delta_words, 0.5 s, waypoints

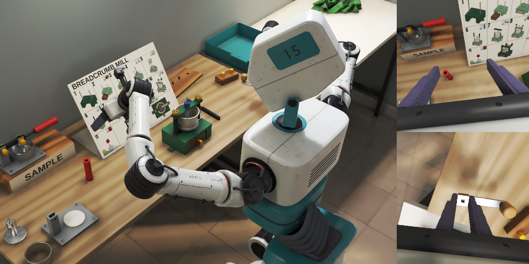R 301 1153 1712, 0 100 1, -91 0 42, 24. L -270 979 1239, -47 76 45, 69 0 72, 102. Base. Camera 1231, 1 64 77, 100 -2 0

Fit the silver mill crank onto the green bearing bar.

R left 96 up 48 near 80 cw 32 tipleft 1 close 14 L right 0 tipaway 0 B500500500
